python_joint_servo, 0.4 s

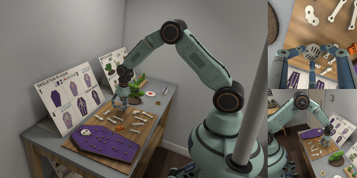R joints 8 40 96 2 37 -96, 508 -76 61, 0 0 -100, 6 100 0, 52, tips 0 -31 147, 29 17 146, -33 19 146. Torso joints 278. Base. Camera 152 803 695, 28 -84 -47, -92 -37 11
arm.servo_j([0.140, 0.700, 1.668, 0.028, 0.642, -1.673])
arm.gripper.move(0.052)
arm.move_thumb(0.000, -0.031, 0.147)
arm.move_index(0.029, 0.017, 0.146)
arm.move_middle(-0.033, 0.019, 0.146)
torso.move(0.278)
base.move(0.000, 0.000, 0.000)

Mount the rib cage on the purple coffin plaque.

arm.servo_j([-0.070, 0.668, 1.658, -0.021, 0.683, -0.852])
arm.gripper.move(0.037)
arm.move_thumb(0.000, -0.021, 0.144)
arm.move_index(0.017, 0.009, 0.143)
arm.move_middle(-0.020, 0.011, 0.143)
